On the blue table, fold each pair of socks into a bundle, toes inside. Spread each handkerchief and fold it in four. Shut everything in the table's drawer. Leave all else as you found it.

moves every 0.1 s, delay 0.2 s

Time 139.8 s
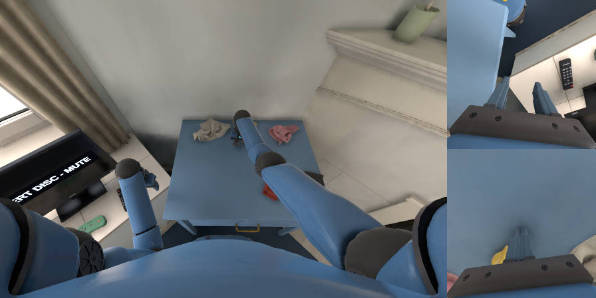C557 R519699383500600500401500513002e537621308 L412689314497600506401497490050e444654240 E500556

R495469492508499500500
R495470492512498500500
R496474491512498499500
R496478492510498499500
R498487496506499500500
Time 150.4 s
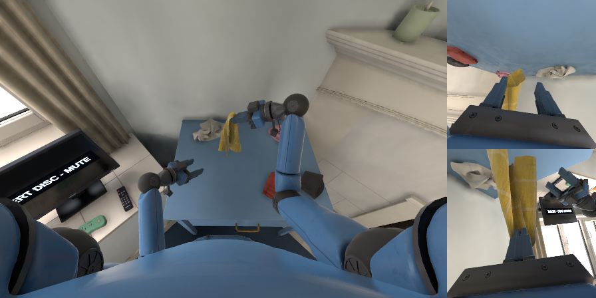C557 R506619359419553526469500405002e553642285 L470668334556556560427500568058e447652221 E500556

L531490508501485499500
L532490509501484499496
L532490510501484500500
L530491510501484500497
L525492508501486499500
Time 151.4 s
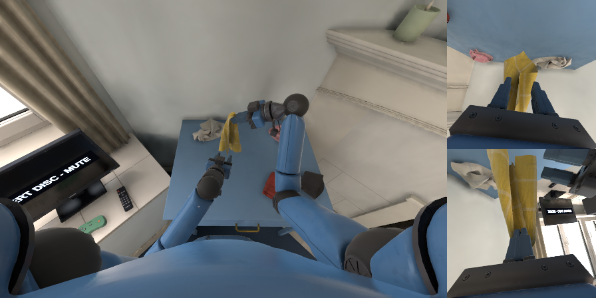C557 R506620359419553526469500405002e553642285 L499659340522553582403500526043e440654233 E500556

hold
hold
hold
hold
L501504506
L503509513500501500497
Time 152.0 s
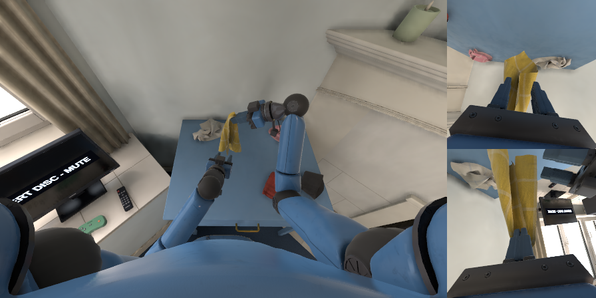C557 R506620359419553526469500405002e553642285 L499659341521553582403500525043e440654233 E500556

L504512518
L504513520
L504512518
L503509514
L502506507
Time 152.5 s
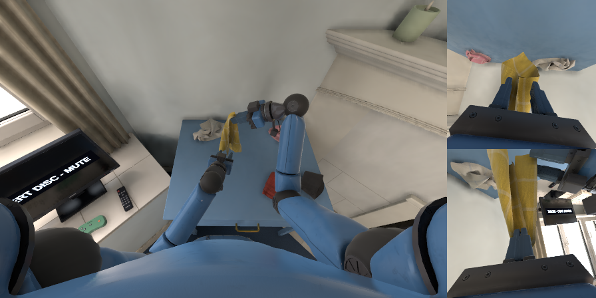C557 R506620359419553526469500405002e553642285 L501664348522553582403500526040e443654237 E500556

hold
hold
hold
L500499500500500500461
hold
hold
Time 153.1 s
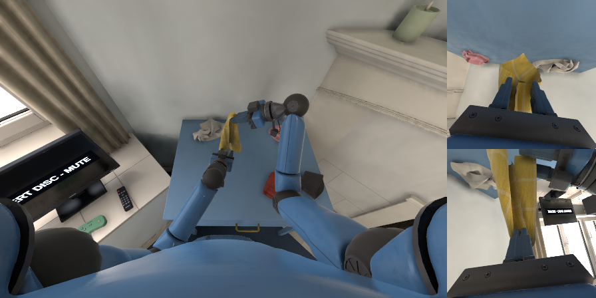C557 R506620359419553526469500405002e553642285 L502667352522553582403500526040e445654240 E500556

hold
hold
hold
hold
hold
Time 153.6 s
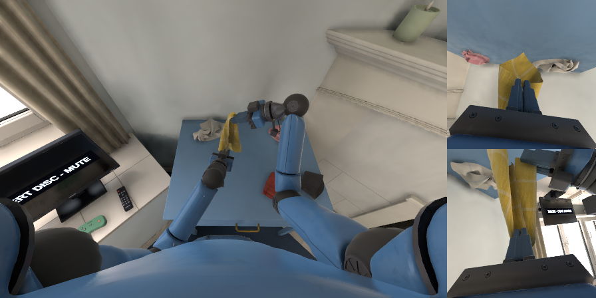C557 R506620359419553526469500405002e553642285 L502666352522553582403500526006e445654240 E500556

hold
hold
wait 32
R499501499502500498500 L495499500500502503500
R498501498503500495500 L490498500500504506500
R497502497504501493500 L487497499500505508500
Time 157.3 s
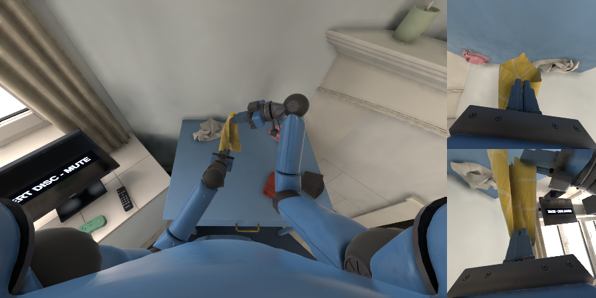C557 R506620359419553526469500405002e553642285 L502666352522553582403500526006e445654240 E500556

R496502497505501491500 L485496499500505510500
R496502497505501490500 L483496500500505511500
R497502497506501490500 L482496500500506512500
R497503497506502490500 L481496500500507512500
R496503497506502489500 L480495499500507513500
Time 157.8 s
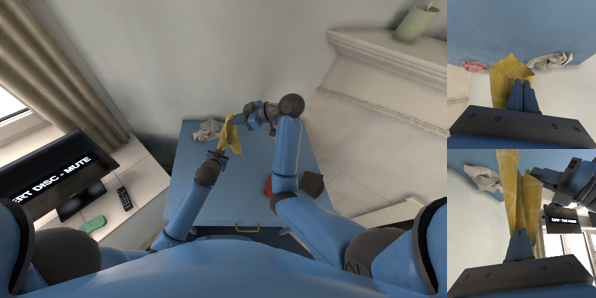C557 R505621358427561531469511406002e550643284 L495665352521556580407485535006e444654238 E500556

R496502497506501489500 L479494499501507513500
R496502497507501489500 L479495499501508513500
R495502497507502488500 L479494500500508514500
R495502497506502488500 L479494500500507514500
R495503497506501489500 L479493500500507513500
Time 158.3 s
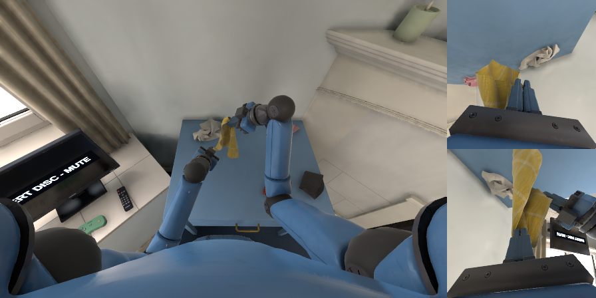C557 R503622356442570541470529409002e545643282 L484662351518560578420464547006e443654237 E500556

R495503498506501490500 L479493500500507512500
R495503498506502490500 L479490500501507512500
R495503497506502489500 L478488499501507513500
R494504497507501489500 L476484499500507513500
R493504497507501489500 L475482500500507514500
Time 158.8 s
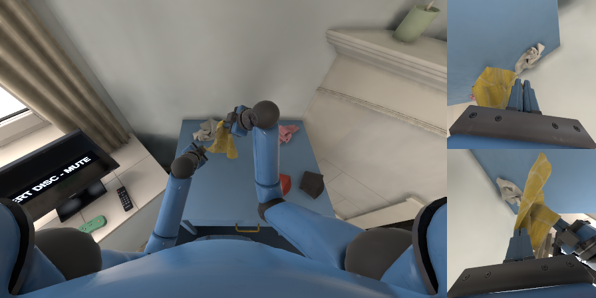C557 R500624355458575552475545414002e539644279 L472658351513564576438446557006e444654237 E500556

R493505497507502489500 L475480501500508514500
R492505497507502488500 L475478501501508514500
R492505497506502488500 L474477500501507514500
R492505497506502489500 L474476500500507513500
R493505497506501489500 L475476500500507513500
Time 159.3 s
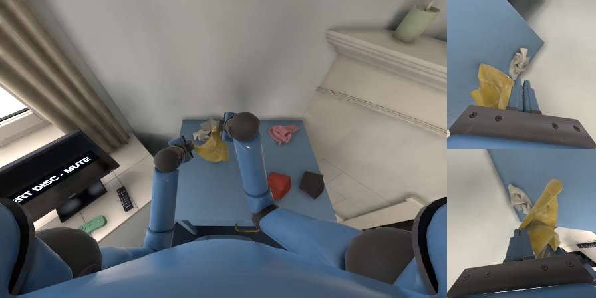C557 R496627353477575562485560422002e534646273 L458648351507566575463432564006e445654242 E500556

R493505497506501490500 L477477500500507512500
R493504498506501491500 L480479500500506511500
R494504498505501492500 L481481500500505510500
R495503498504501493500 L484484500500504508500
R496502498503501494500 L488487500501504507500
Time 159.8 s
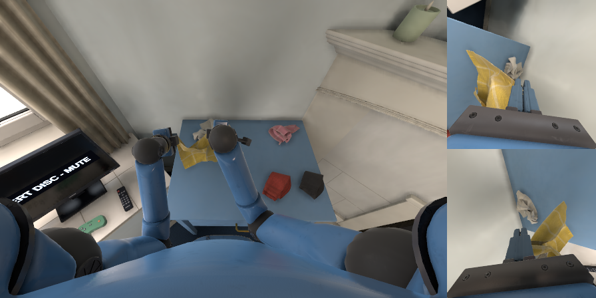C557 R492629352493570571496571430002e530647268 L445636351502567574488427567006e445653251 E500556

L493493500
hold
hold
hold
hold
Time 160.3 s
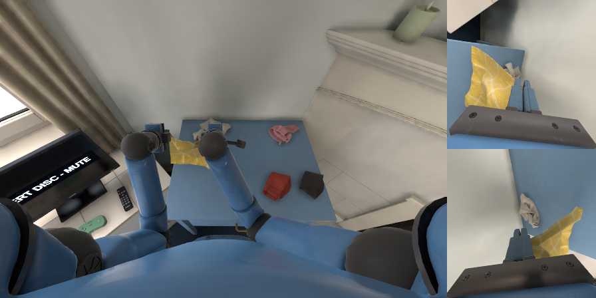C557 R491630351500567574501574433002e529647266 L440630351499567575499425567006e444653256 E500556

hold
hold
hold
hold
hold
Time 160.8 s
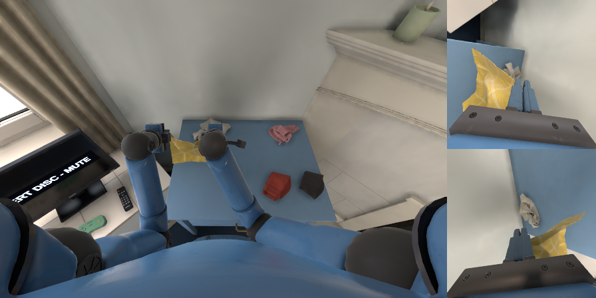C557 R491630351499567574501574433002e529647266 L440630351499567575499425567006e444653256 E500556

hold
hold
hold
hold
hold
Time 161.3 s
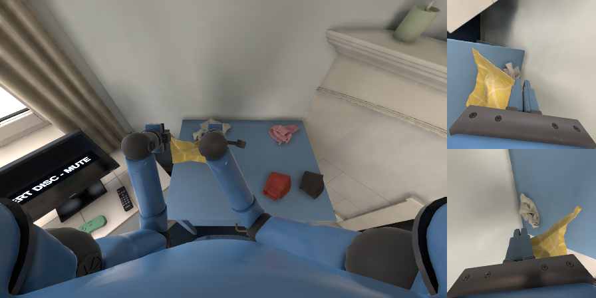C557 R491630351499567574501574433002e529647266 L440630351499567575499425567006e443653256 E500556

hold
hold
hold
hold
hold
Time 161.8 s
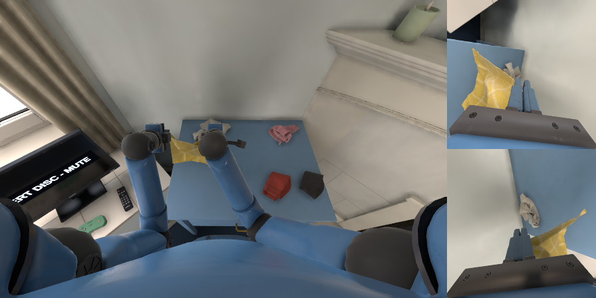C557 R491630351499567574501574433002e529647266 L440630351499567575499425567006e443653256 E500556

hold
hold
hold
hold
hold
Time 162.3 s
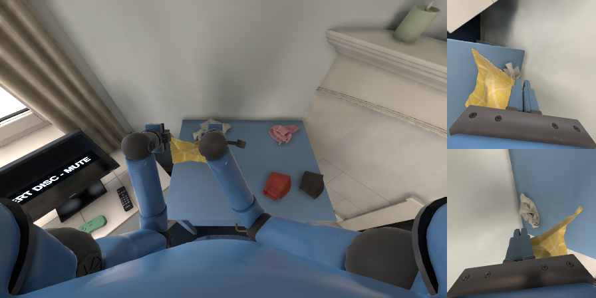C557 R491630351499567574501574433002e529647266 L440630351499567575499425567006e443653256 E500556

hold
hold
hold
hold
hold
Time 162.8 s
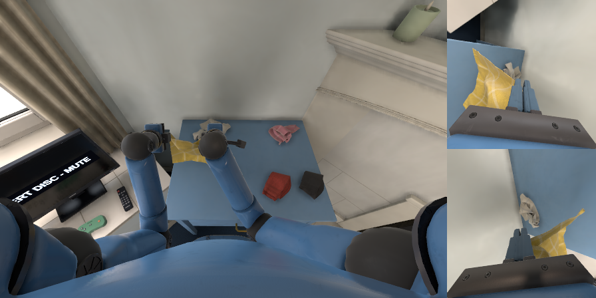C557 R491630351499567574501574433002e529647266 L440630351499567575499425567006e444653256 E500556

hold
hold
hold
hold
hold
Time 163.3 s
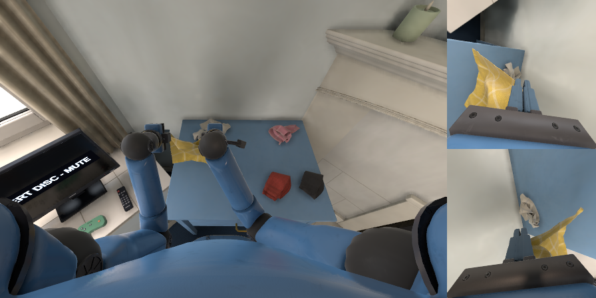C557 R491630351499567574501574433002e529647266 L440630351499567575499425567006e444653256 E500556

hold
hold
hold
hold
hold
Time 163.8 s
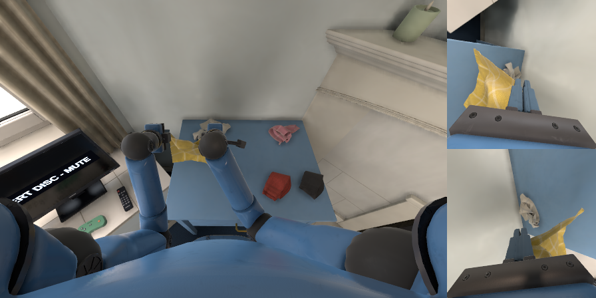C557 R491630351499567574501574433002e529647266 L440630351499567575499425567006e443653256 E500556

hold
hold
hold
hold
hold
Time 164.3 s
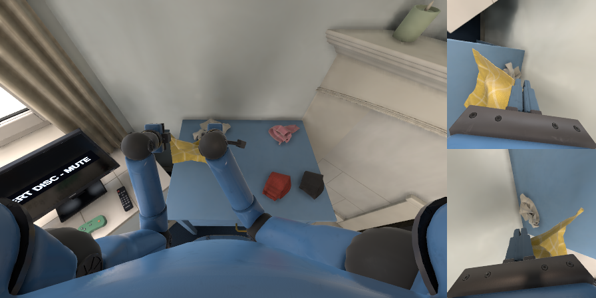C557 R491630351499567574501574433002e529647266 L440630351499567575499425567006e444653256 E500556

hold
hold
hold
hold
hold
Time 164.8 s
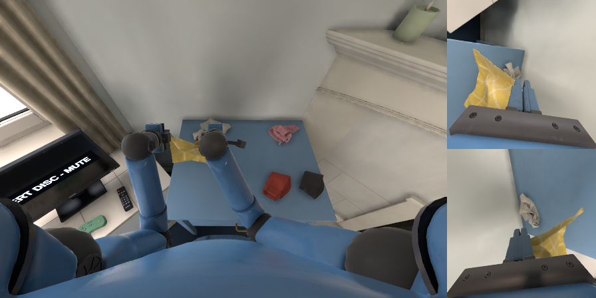C557 R491630351499567574501574433002e529647266 L440630351499567575499425567006e443653256 E500556

hold
hold
hold
hold
hold
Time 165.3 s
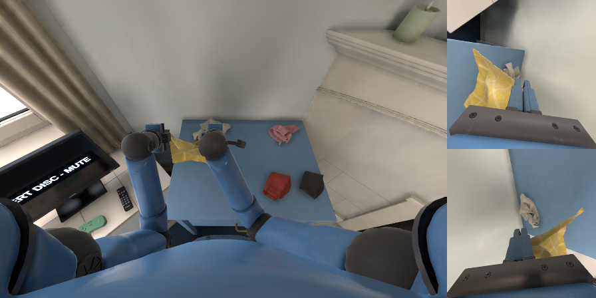C557 R491630351499567574501574433002e529647266 L440630351499567575499425567006e443653256 E500556

hold
hold
hold
hold
hold
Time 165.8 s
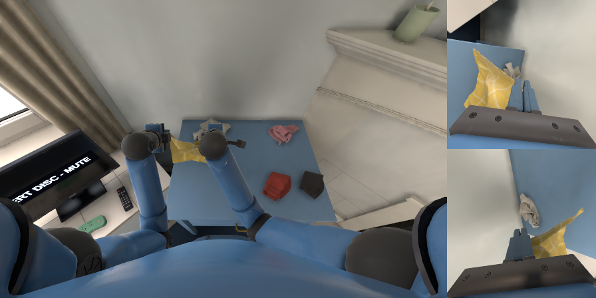C557 R491630351499567574501574433002e529647266 L440630351499567575499425567006e443653256 E500556

hold
hold
hold
hold
hold
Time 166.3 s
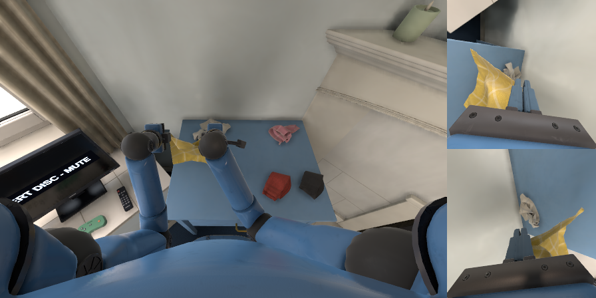C557 R491630351499567574501574433002e529647266 L440630351499567575499425567006e443653256 E500556

hold
hold
hold
hold
hold
hold
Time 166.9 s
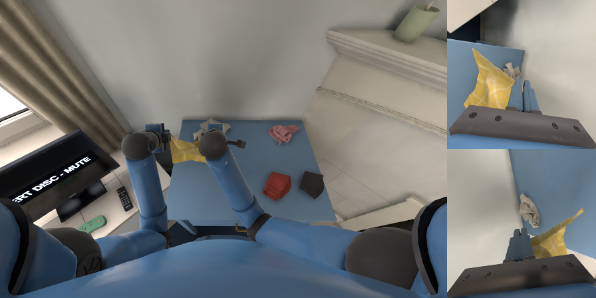C557 R491630351499567574501574433002e529647266 L440630351499567575499425567006e443653256 E500556

hold
hold
hold
hold
hold
hold
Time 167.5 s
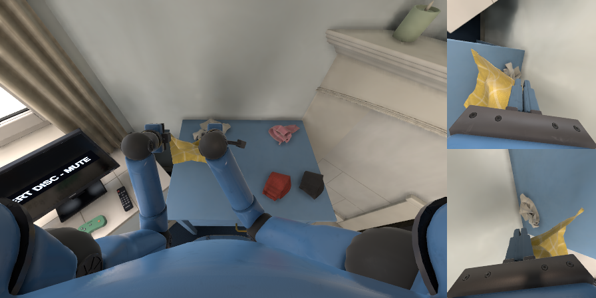C557 R491630351499567574501574433002e529647266 L440630351499567575499425567006e443653256 E500556

hold
R501500500 L501499500
R502500500 L503499501 B499502500
R505500501 L505500501 B499505500
R507500501 L506500501 B498507500
R508499502 L507500502 B498509500
R510499503 L510500503 B497511501
R512500503 L513500503 B497512501
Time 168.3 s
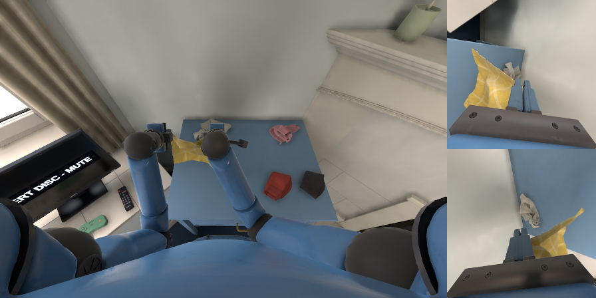C557 R492631352499567574500574433002e530647265 L442630351499567575499425567006e444652256 E500556

R513500503 L513499503 B496513501
R515499503 L515499503500501500500 B496514500
R515499504 L515500504 B496515500
R514500504 L514500504 B496514500
R514500504 L514500504 B496514501
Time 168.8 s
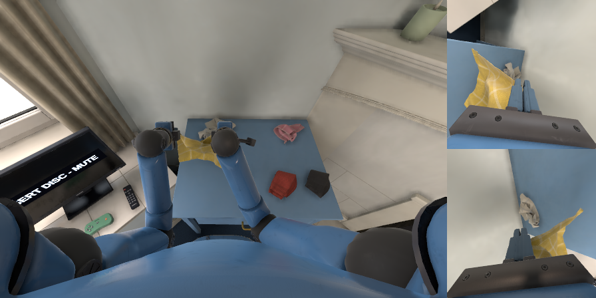C557 R499630353499567574501574433002e533648265 L449630353499567574499426567006e446652258 E500556

R514500503 L514499504 B496514501
R514500503 L514499503 B497513501
R512500503 L512500502 B497511500
R510499503 L510500503 B497510500
R508499502 L509499503 B498508500
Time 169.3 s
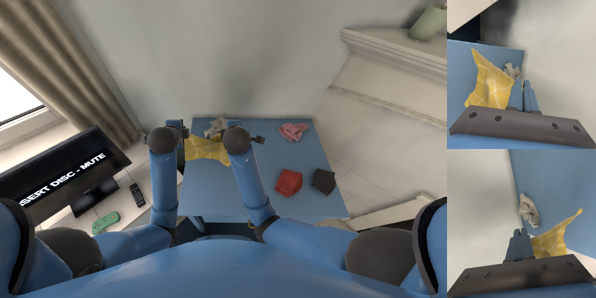C557 R507631356499567574501574433002e537649265 L457630356499567574500426567006e448652260 E500556

R506499501 L506499501 B499506501
R504500501 L504500500 B499503500
hold
hold
hold
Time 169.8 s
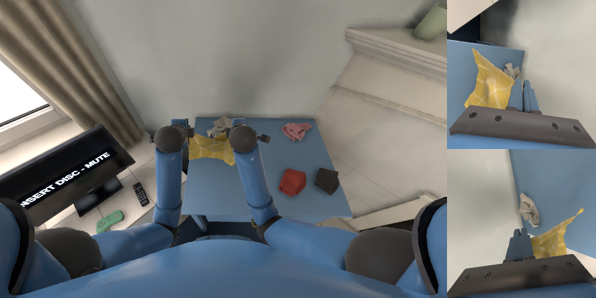C557 R511630357499567574501574433002e538649266 L461630357500567574500426567006e450651261 E500556

hold
hold
hold
hold
hold
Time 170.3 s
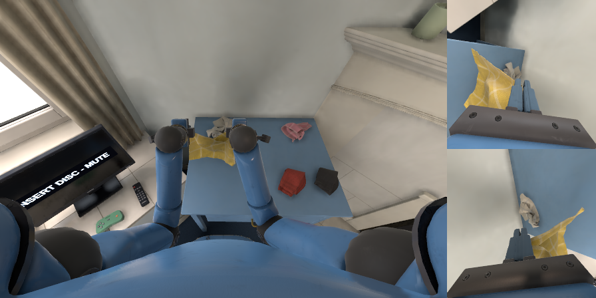C557 R511630357499567574500574433002e538649265 L460630357499567574500426567006e449651261 E500556

hold
hold
hold
hold
R503503490499500500500 L500503490498500500500
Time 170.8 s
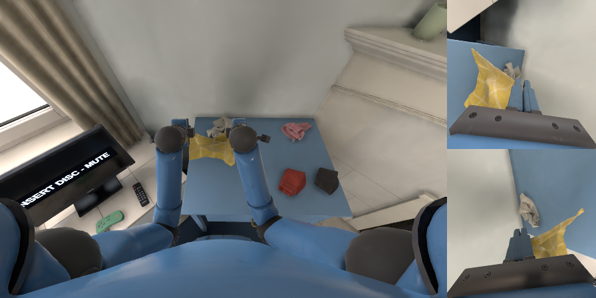C557 R511630357499567574501574433002e538649266 L460630357499567574500426567006e449651261 E500556

R507506480497500500500 L500506481497500500500
R509508473496500500500 L501508474496500500500
R509510471495500500500 L501510470495500500500
R507513471494501500500 L500513470493501500500
R505515473493501500500 L500515473492501500500
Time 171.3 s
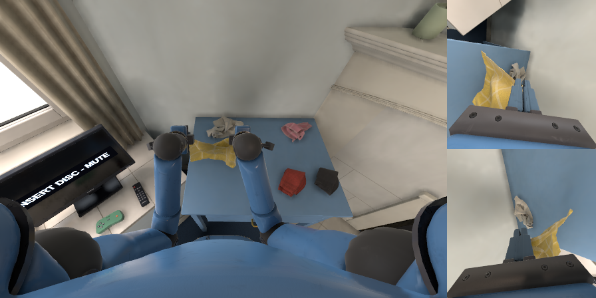C557 R514633348499571571500571429002e540651261 L461633348499570571499429570006e449652256 E500556

R502518474491500499500 L500518474491500500500
R500520476490500499500 L500520476491500500500
R499521485490500500500 L500520485490500500500
R499521495490500501500 L500521496490500500500
R500520508490500500500 L500521509490500500500
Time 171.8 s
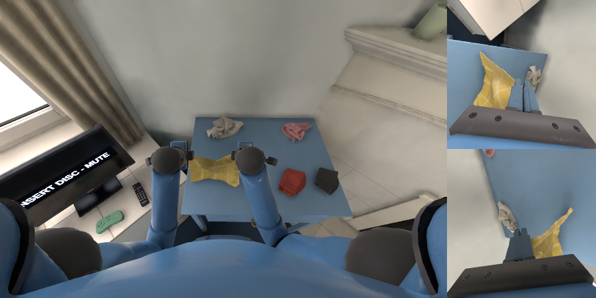C557 R516643334500580560500560420002e545653252 L461643334500580560500440580006e446654246 E500556

R500520519490500500500 L500520518490500500500
R500520523490500500500 L500520523491500500500
R500520523491500500500 L500520523491500500500
R500519521492500500500 L500518521492500500500
R501518519493500500500 L500518519493500500500
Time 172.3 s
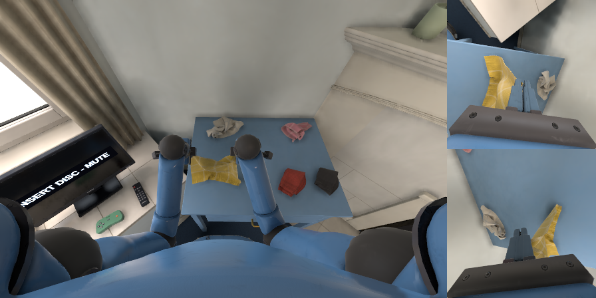C557 R516654341500590543500543410002e543652258 L461654341500590544500456590006e448653253 E500556

R501518519493500500500 L500518518493500500500
R500518519493500500500 L500518519493500500500
R500518519494500500500 L500518519493500500500
R500518519494499501500 L500519519494500500500
R500518519494500501500 L500519519494500500500
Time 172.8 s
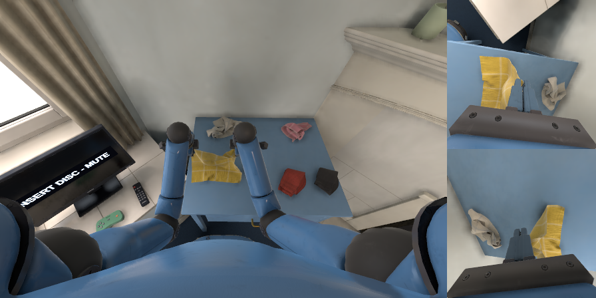C557 R516665352501595530500530405002e541649269 L461665352500595530500470595006e449650266 E500556

R500518518494500500500 L500518519494500500500
R500519518494500500500 L500518519494500500500
R500519519494500500500 L500519519494500500500
R500519519494500500500 L500519518494500500500
R500518519494500500500 L500518518495500500500
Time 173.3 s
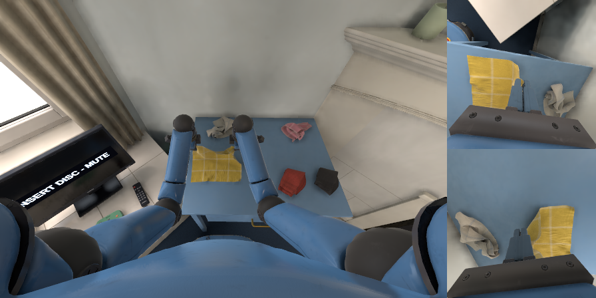C557 R516676362500598518500518402002e539644279 L461676363500598518500482598006e450646277 E500556

R500518519495500500500 L500518518495500500500
R500519518495500500500 L500519519494500500500
R500520518495500500500 L500520519495500500500
R500521519495500500500 L500521519496500500500
R500522520496500500500 L500522520497500500500
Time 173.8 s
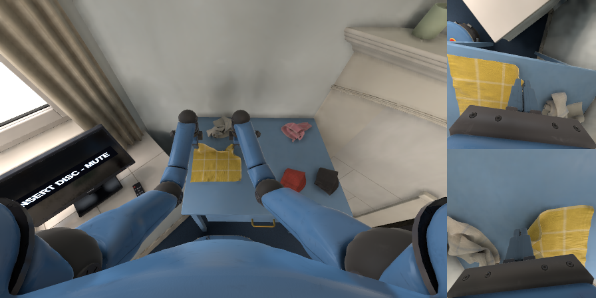C557 R516686373500600507500507400002e538637291 L461686373500600506500494600006e451639289 E500556

R500522520497500500500 L501522520497500500500
R500520518498500500500 L501520517498500500500
R500516514499500500500 L500516514498500500500
R501509506499500500500 L500509507
hold
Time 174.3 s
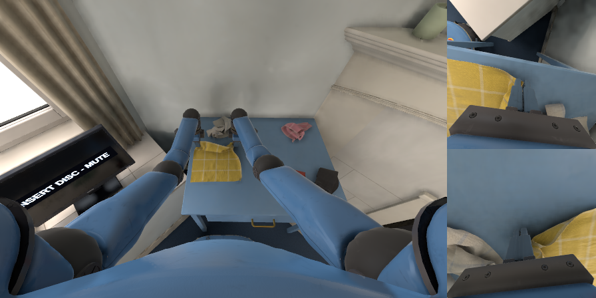C557 R515698383500600500500500400002e535623306 L461698383500600500500500600006e452627303 E500556

R500499499
hold
hold
hold
hold
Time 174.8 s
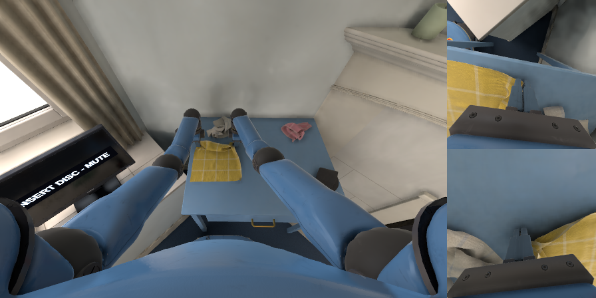C557 R516699385500600500500500400002e534617311 L461700384500600500500500600006e452623307 E500556

hold
R500500499
hold
hold
hold
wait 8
